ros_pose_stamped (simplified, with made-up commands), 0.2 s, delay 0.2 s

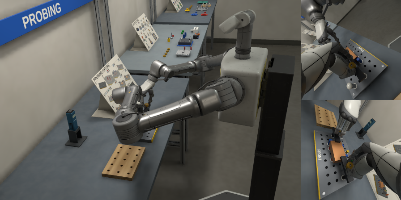R 596 -115 98, -1 -1 -100, 57 82 -1, 19, tips 16 33 134, 26 68 135, 7 69 134, -11 45 61. L 569 65 98, 1 2 -100, 8 100 2, 19, tips 16 -33 134, 25 -68 135, 7 -68 134, -11 -45 62. Base. Camera -111 1297 1000, 38 -79 -48, -91 -41 -5
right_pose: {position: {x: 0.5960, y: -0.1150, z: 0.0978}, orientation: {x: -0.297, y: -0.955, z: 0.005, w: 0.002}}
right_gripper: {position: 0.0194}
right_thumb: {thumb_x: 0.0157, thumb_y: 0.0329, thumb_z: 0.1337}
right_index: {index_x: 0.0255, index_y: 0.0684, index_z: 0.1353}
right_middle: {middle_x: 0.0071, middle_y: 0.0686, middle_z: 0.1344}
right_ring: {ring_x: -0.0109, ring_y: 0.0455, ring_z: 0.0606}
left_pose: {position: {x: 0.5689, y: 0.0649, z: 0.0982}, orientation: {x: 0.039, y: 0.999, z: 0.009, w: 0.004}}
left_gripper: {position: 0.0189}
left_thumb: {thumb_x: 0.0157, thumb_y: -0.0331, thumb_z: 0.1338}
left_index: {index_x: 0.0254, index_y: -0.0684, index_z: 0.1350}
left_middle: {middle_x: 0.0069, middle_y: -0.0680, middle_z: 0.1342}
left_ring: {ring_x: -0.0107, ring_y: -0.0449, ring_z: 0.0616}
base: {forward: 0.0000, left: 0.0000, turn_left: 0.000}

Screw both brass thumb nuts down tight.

right_pose: {position: {x: 0.5961, y: -0.1135, z: 0.0983}, orientation: {x: -0.675, y: -0.738, z: 0.000, w: -0.001}}
right_gripper: {position: 0.0050}
right_thumb: {thumb_x: 0.0157, thumb_y: 0.0352, thumb_z: 0.1332}
right_index: {index_x: 0.0255, index_y: 0.0672, index_z: 0.1348}
right_middle: {middle_x: 0.0071, middle_y: 0.0678, middle_z: 0.1339}
right_ring: {ring_x: -0.0109, ring_y: 0.0462, ring_z: 0.0602}
left_pose: {position: {x: 0.5684, y: 0.0636, z: 0.0985}, orientation: {x: 0.461, y: 0.887, z: 0.003, w: 0.000}}
left_gripper: {position: 0.0050}
left_thumb: {thumb_x: 0.0157, thumb_y: -0.0345, thumb_z: 0.1333}
left_index: {index_x: 0.0255, index_y: -0.0673, index_z: 0.1345}
left_middle: {middle_x: 0.0069, middle_y: -0.0671, middle_z: 0.1333}
left_ring: {ring_x: -0.0107, ring_y: -0.0458, ring_z: 0.0604}
